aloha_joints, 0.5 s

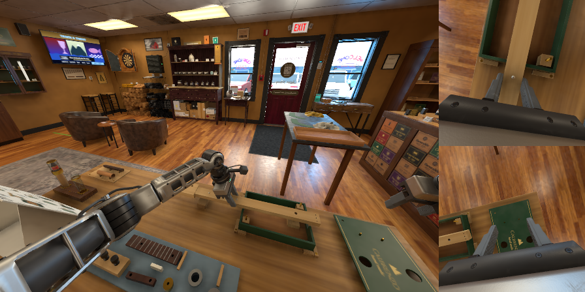R joints 74 75 -69 96 -106 74 30, 504 -439 185, 42 -6 -91, -15 -99 0, 60. L joints 60 15 -57 66 -114 79 -60, 564 37 65, 12 -38 -92, -98 12 -18, 35. Torso joints 470. Base. Camera 130 17 514, 88 16 -44, 18 -98 0
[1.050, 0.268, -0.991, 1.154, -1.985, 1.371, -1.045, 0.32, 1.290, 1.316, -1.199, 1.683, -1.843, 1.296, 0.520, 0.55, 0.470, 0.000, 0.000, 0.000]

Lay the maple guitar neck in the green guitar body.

[1.049, 0.258, -0.995, 1.127, -1.972, 1.373, -1.075, 0.00, 1.290, 1.317, -1.199, 1.684, -1.843, 1.295, 0.521, 0.55, 0.470, 0.000, 0.000, 0.000]
